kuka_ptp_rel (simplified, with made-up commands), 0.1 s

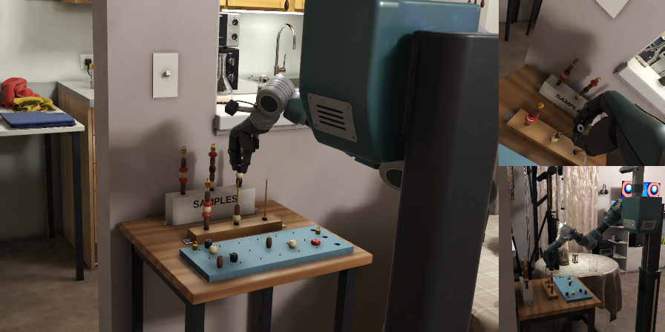R joints 34 22 -37 102 14 -83 38, 593 -67 185, 4 0 -100, 100 2 4, 9, tips 15 33 125, 24 58 126, 6 57 126, -10 41 61, -22 40 55. Torso joints 837. Base. Camera -636 640 574, 83 -49 -26, -50 -86 5

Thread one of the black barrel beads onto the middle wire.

PTP_REL {A1 0.27, A2 -0.15, A3 0.07, A4 -0.49, A5 0.08, A6 0.17, A7 -0.20}
GRIP(0.0)
